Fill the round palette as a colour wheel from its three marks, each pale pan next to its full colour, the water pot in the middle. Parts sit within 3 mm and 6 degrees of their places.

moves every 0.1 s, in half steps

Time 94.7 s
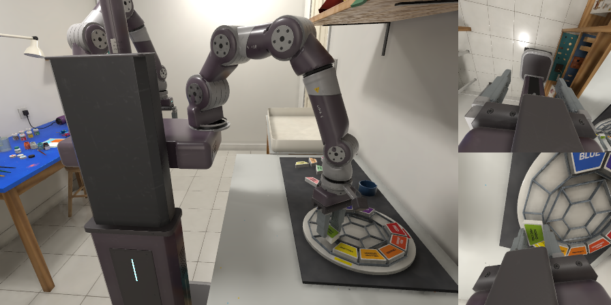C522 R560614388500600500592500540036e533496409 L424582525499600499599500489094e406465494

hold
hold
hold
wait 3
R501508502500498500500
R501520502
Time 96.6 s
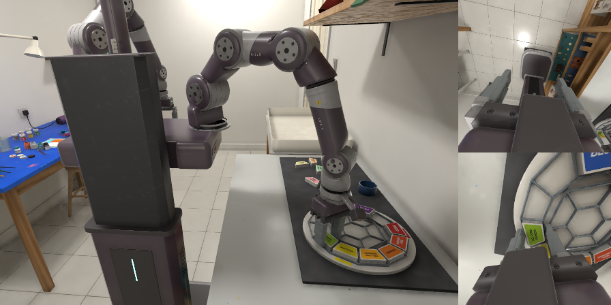C522 R561621389500600500591500541046e535502408 L424582525499600499599500488094e406465494

R498486501
R498474501502500499500
R500466504
R504460514500502500500
R513464541500506500500
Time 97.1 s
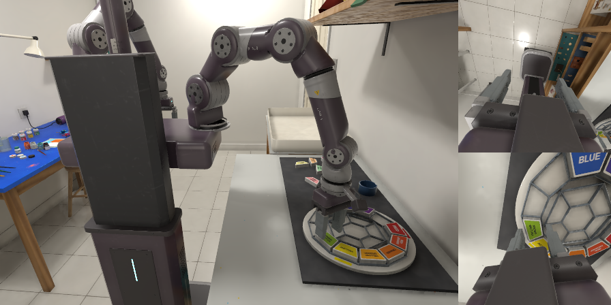C522 R561616389501600500591499541046e534497410 L424582525499600499599500489094e406465494

R525472571500508500497
R535482600501510502500
R542490619501514502500
R545496629500514500500
R546498631502514499500
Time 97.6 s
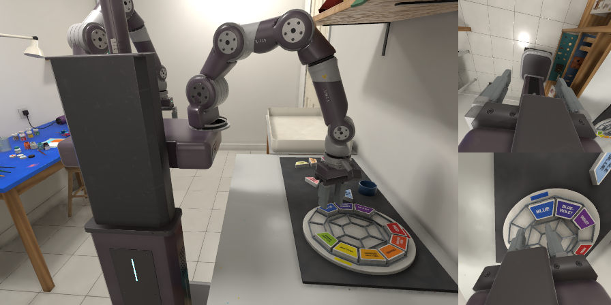C522 R572610417500600499595500531043e540492429 L424582525499600499599501489094e406465494

R545500629502514499500
R546500626502514499500
R546500631502516499500
R546498631502516499500
R545498629502514499500
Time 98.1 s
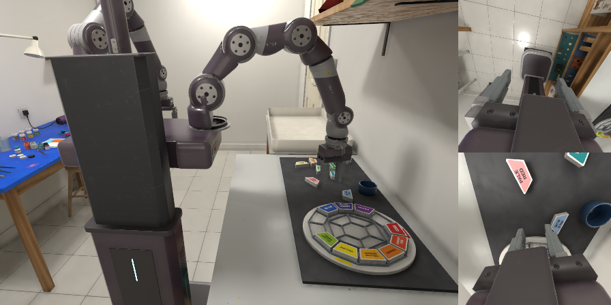C522 R585610453500600499599500517043e546495452 L424582526499600499599500489094e406465494

R548500630502514499500
R547500628502514499500
R546500626502514499500
R545504624502514499500
R542508615503514498500
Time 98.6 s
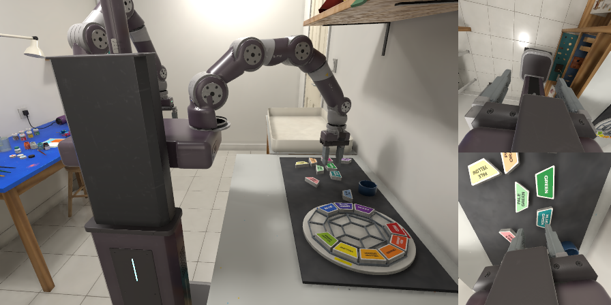C522 R598611488500600499600500503043e550506472 L424582526500600499599500489094e406465494

R535514595503512498500
R524518569502508499500
R514518540502504499500
R506514518
R501508506
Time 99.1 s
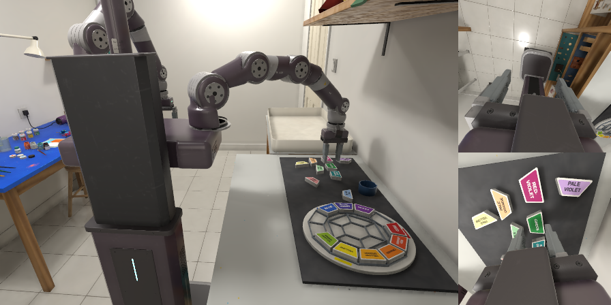C522 R604615505500600499600500497043e551520481 L424582526499600499599500489094e406465494

hold
hold
hold
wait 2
R499496494
hold
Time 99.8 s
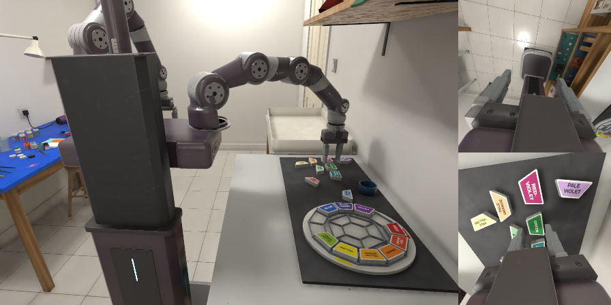C522 R605616505500600500600500497043e552520481 L424582526499600499599500489094e406465494

hold
hold
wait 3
R499510498
R499522498
R499530498500502500500
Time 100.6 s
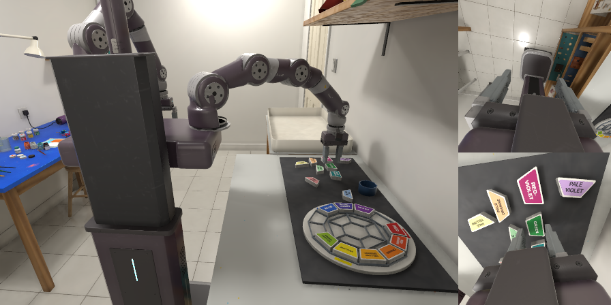C522 R605619504500600500600500497043e552523481 L424582526499600499599500489094e406465494

R500530500
R499522498
R499510498
hold
hold
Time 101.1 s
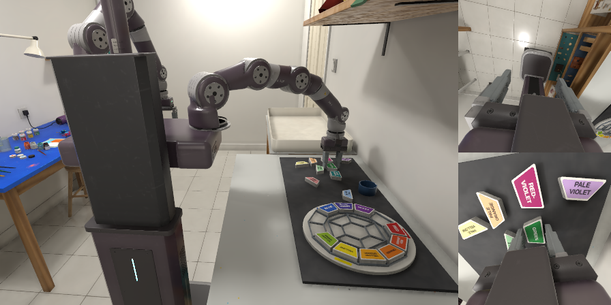C522 R605624504500600500600500496043e552528481 L424582526499600499599500489094e406465494

R497496499500500500488
hold
hold
hold
R498498497502500499492
hold
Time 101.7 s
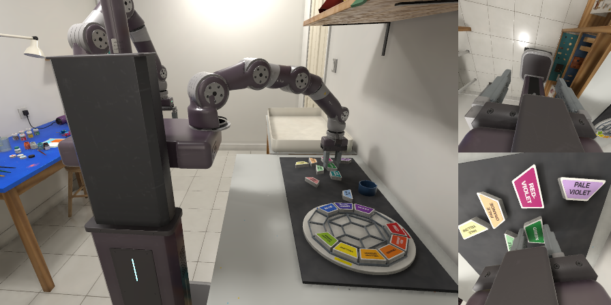C522 R605624504500600500600500496036e552528481 L424582526499600499599500489094e406465494

hold
R497498499
hold
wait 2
R497484499500500500500
R496468498
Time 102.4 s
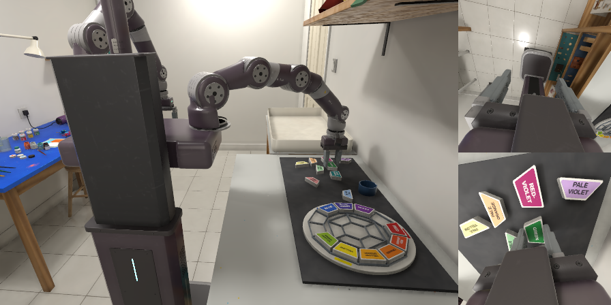C522 R605622505500600500600500496036e552526481 L424582526499600499599500489094e406465494

R496456493498502501500
R495450487500510500490
R485454467500528500500
R471466443498550501500
R462476420498570501500
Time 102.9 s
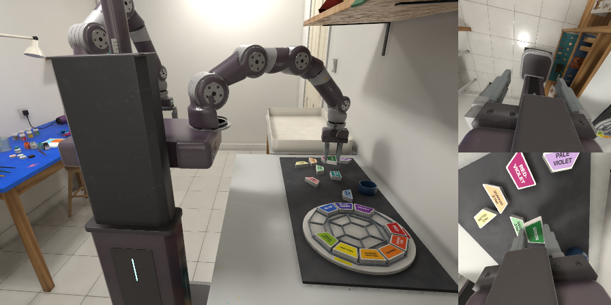C522 R601612495501600500595499468036e551512477 L424582526499600499599501489094e406465494

R455486403501584502500
R453492396501590502500
R453496396498590501500
R453498396497592502500
R451498397498592501500
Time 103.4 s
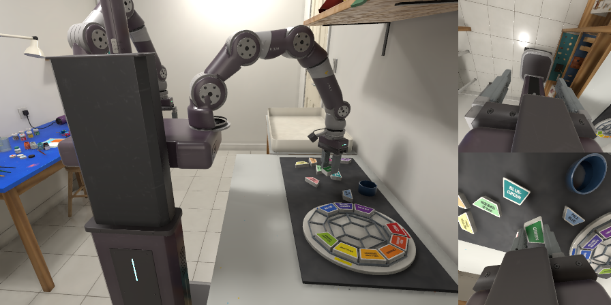C522 R590610470500600501546500411036e548498462 L424582526499600499599500489094e406465494

R452498398498592501500
R453498396498592501500
R453498396498592501500
R453498396498592501500
R454498397498592501500
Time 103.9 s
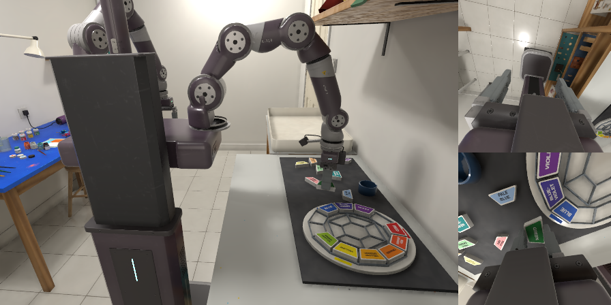C522 R576610439501600501453501411036e543492444 L424582526499600499599500489094e406465494

R454498397498590501500
R451498397498592501500
R452500398498592501500
R456502401498588501500
R459504406498584501500
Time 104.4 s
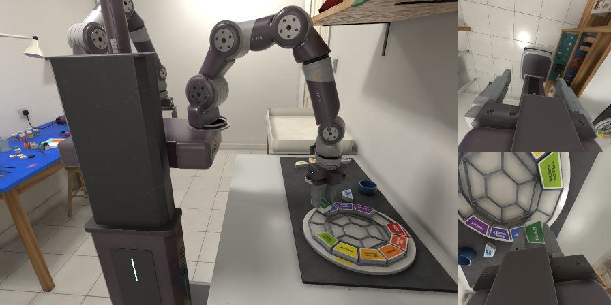C522 R564611412501600501403501477036e537491426 L424582525500600499599500489094e406465494

R465508425498568501500
R474512443498550501500
R484512465498530501500
R493510483498514501500
hold
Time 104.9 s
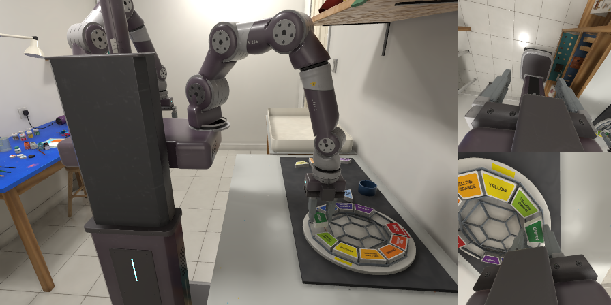C522 R559614401500600500401500510036e534493416 L424582525499600499599500489094e406465494

R497500499
hold
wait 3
R499500503
hold
hold
